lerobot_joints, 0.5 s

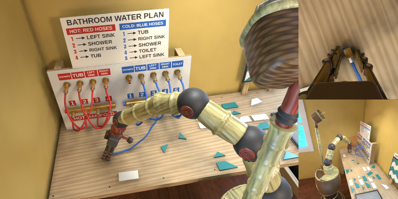R joints -37 31 27 73 19 30 -41, 618 494 27, 17 33 -93, 88 -47 0, 41. Torso joints 180. Base. Camera -249 561 1057, 73 -27 -62, -37 -93 -3
{"j1.pos": -36.6, "j2.pos": 30.7, "j3.pos": 27.3, "j4.pos": 72.6, "j5.pos": 19.1, "j6.pos": 30.4, "j7.pos": -40.5, "grip.pos": 31, "t1.pos": 179.7, "forward.pos": 0.0, "left.pos": 0.0, "turn_left.pos": 0.0}

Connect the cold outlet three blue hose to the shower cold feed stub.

{"j1.pos": -36.6, "j2.pos": 30.7, "j3.pos": 27.4, "j4.pos": 72.7, "j5.pos": 19.1, "j6.pos": 30.1, "j7.pos": -40.6, "grip.pos": 1, "t1.pos": 179.7, "forward.pos": 0.0, "left.pos": 0.0, "turn_left.pos": 0.0}
